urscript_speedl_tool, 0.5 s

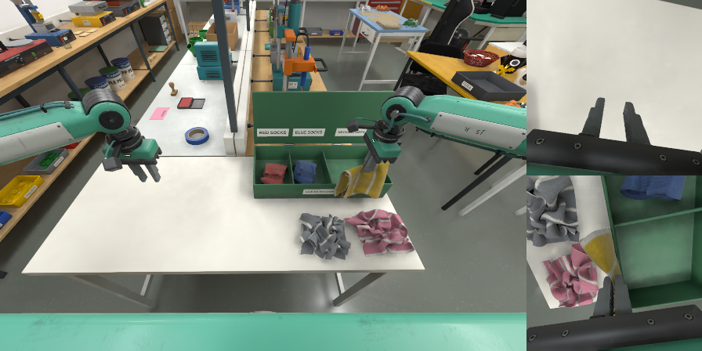R 322 454 430, 0 100 0, 0 0 100, 3. L -322 433 373, -1 100 0, -100 -1 0, 28. Base. Head 0 49. Camera 630, 0 75 66, 100 0 0

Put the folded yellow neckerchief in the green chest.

speedl(in_tool([0.000, 0.068, 0.067, 0.00, 0.00, 0.00]), a=5) # right
rq_move(255) # right
speedl(in_tool([0.000, 0.000, 0.000, 0.00, 0.00, 0.00]), a=5) # left
rq_move(191) # left
set_base([0.000, 0.000, 0.000])
set_head([0.00, 0.00])
